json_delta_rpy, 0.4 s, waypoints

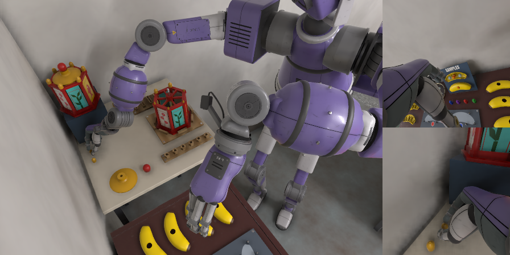R 556 -590 821, 54 -9 -84, -17 -98 0, 9, tips 15 29 124, 15 63 126, 6 43 74, -10 40 66. L 605 -7 1115, 0 0 -100, -100 0 0, 96, tips 15 12 123, 21 -106 124, 4 -106 125, -13 -107 122. Base. Camera 812 148 1632, -50 -43 -75, -58 81 -8

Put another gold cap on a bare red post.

{"right": {"position": {"x": 0.0, "y": 0.0, "z": -6.0}, "grip": 0.00, "thumb": {"thumb_x": 0.1, "thumb_y": 3.1, "thumb_z": 0.1}, "index": {"index_x": 0.6, "index_y": -7.9, "index_z": -0.7}, "middle": {"middle_x": -0.1, "middle_y": 0.1, "middle_z": -0.4}, "ring": {"ring_x": 0.0, "ring_y": -0.4, "ring_z": -0.5}}, "left": {"position": {"x": -0.2, "y": 0.1, "z": 0.1}}}
